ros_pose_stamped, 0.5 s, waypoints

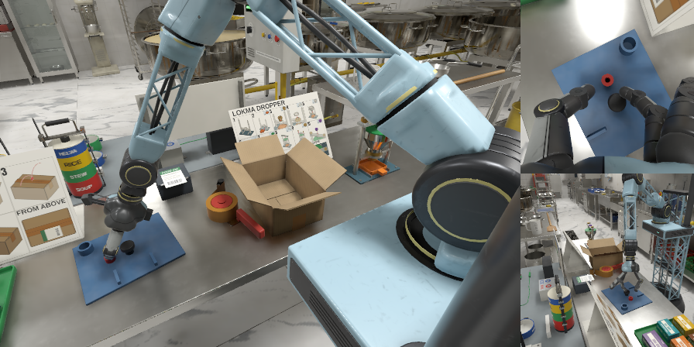R 600 526 873, 17 45 -88, 94 -35 0, 42, tips 0 -34 175, 30 122 159, 0 32 178, -30 125 157. Camera -86 406 1470, 74 -37 -56, -46 -89 -3
pose: {position: {x: 0.6005, y: 0.5262, z: 0.8728}, orientation: {x: -0.797, y: -0.551, z: -0.203, w: 0.140}}
gripper: {position: 0.0421}
thumb: {thumb_x: 0.0000, thumb_y: -0.0337, thumb_z: 0.1754}
index: {index_x: 0.0303, index_y: 0.1221, index_z: 0.1593}
middle: {middle_x: 0.0000, middle_y: 0.0318, middle_z: 0.1781}
ring: {ring_x: -0.0303, ring_y: 0.1249, ring_z: 0.1568}

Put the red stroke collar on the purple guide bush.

pose: {position: {x: 0.6111, y: 0.5490, z: 0.8307}, orientation: {x: -0.798, y: -0.550, z: -0.204, w: 0.141}}
gripper: {position: 0.0428}
thumb: {thumb_x: 0.0000, thumb_y: -0.0340, thumb_z: 0.1755}
index: {index_x: 0.0303, index_y: 0.1255, index_z: 0.1561}
middle: {middle_x: 0.0000, middle_y: 0.0319, middle_z: 0.1781}
ring: {ring_x: -0.0303, ring_y: 0.1251, ring_z: 0.1569}
